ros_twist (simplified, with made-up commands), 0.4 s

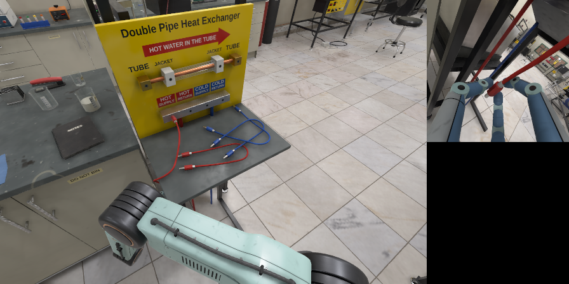R 491 122 711, 60 -79 -16, -78 -62 12, 20, tips 0 -18 147, 15 9 147, -16 10 147. Base. Head -31 46. Camera 44 168 1462, 59 -36 -72, -52 -86 0

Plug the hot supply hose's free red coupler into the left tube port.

twist: {linear: {x: 0.000, y: 0.000, z: 0.000}, angular: {x: 0.00, y: 0.00, z: 0.00}}
gripper: {position: 0.000}
thumb: {thumb_x: 0.000, thumb_y: 0.061, thumb_z: -0.039}
index: {index_x: -0.075, index_y: -0.044, index_z: -0.062}
middle: {middle_x: 0.076, middle_y: -0.044, middle_z: -0.062}
cmd_vel: {linear: {x: 0.000, y: 0.000}, angular: {z: 0.000}}
head: {pan: 0.00, tilt: 0.00}
